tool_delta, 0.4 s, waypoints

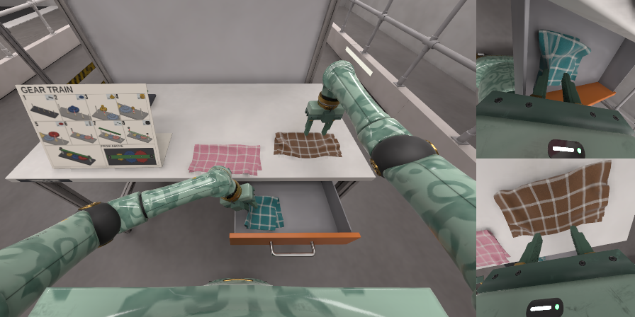R 294 461 490, 2 100 -2, 100 -2 0, 56. L 46 618 261, 51 86 0, 86 -51 1, 26. Base. Head 0 52. Camera 1412, 0 79 62, 100 0 0

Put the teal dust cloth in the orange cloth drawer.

R500500500 L500505463504500500500 B500500500
